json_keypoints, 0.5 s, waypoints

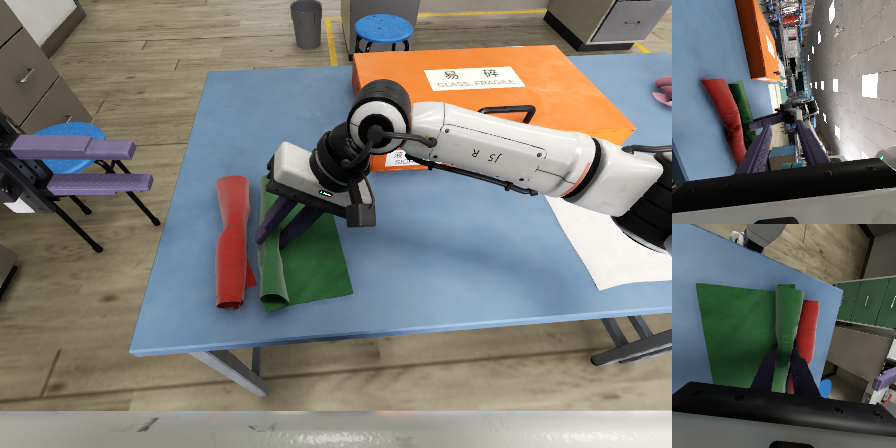R 409 100 36, -5 57 -82, -7 82 57, 24. L 431 260 168, 9 -99 -9, 1 -9 100, 46. Base. Head 0 55. Camera 142 0 453, 57 0 -82, 0 -100 0
{"right": {"points": [415.2, 32.2, 134.8, 410.9, 82.1, 23.5, 407.9, 118.5, 48.8]}, "left": {"points": [420.1, 378.6, 178.9, 431.0, 256.5, 200.2, 430.7, 262.7, 134.9]}, "base": [0.0, 0.0, 0.000], "head": [-0.001, 0.959]}

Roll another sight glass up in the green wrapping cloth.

{"right": {"points": [417.4, -2.1, 117.5, 410.0, 85.0, 33.3, 408.3, 106.1, 63.2]}, "left": {"points": [419.9, 378.4, 179.1, 430.9, 256.3, 200.3, 430.5, 262.5, 135.0]}}
